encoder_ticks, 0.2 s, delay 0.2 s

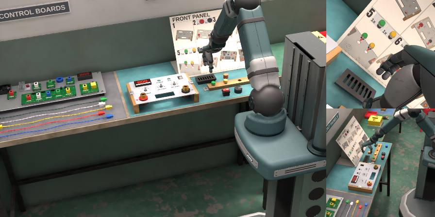R joints 91 33 105 5 0, 70 -596 86, 0 0 -100, -1 -100 0, 51, tips 15 14 124, 21 80 125, 4 80 125. Torso joints 587. Base. Camera 642 1177 1117, -16 -81 -56, -97 23 -6
3078,2426,3238,2108,2048,51,15,14,124,21,80,125,4,80,125,587,0,0,2048

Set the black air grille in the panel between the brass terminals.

3064,2500,3222,2049,2049,51,15,14,124,21,79,125,4,80,126,587,0,0,2048
